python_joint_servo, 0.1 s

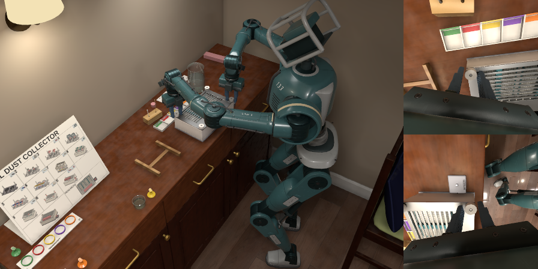R joints 89 48 -89 130 -90 91 6, 335 -151 89, 0 0 -100, -97 24 0, 31. L joints 89 -1 -86 48 86 -91 1, 573 -11 91, 1 0 -100, -74 -67 -1, 31. Torso joints 378. Base. Camera 169 1394 1359, 15 -70 -70, -99 -17 -4
right.servo_j([1.556, 0.834, -1.559, 2.265, -1.578, 1.580, 0.104])
right.gripper.move(0.031)
left.servo_j([1.545, -0.024, -1.509, 0.830, 1.503, -1.595, 0.014])
left.gripper.move(0.031)
torso.move(0.378)
base.move(0.000, 0.000, 0.000)

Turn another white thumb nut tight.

right.servo_j([1.548, 0.834, -1.552, 2.266, -1.583, 1.584, -0.344])
left.servo_j([1.536, -0.022, -1.493, 0.828, 1.494, -1.598, 0.485])
